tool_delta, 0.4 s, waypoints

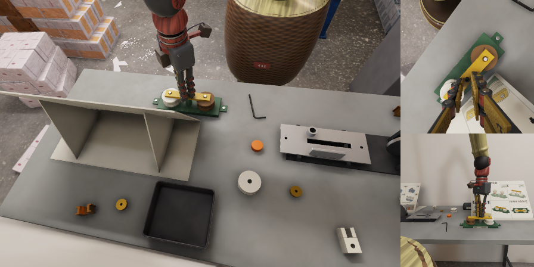R -82 492 427, 0 100 1, 53 0 -85, 16. Camera 567, -6 87 49, 100 7 0

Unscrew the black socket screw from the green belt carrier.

R503495501500501609500
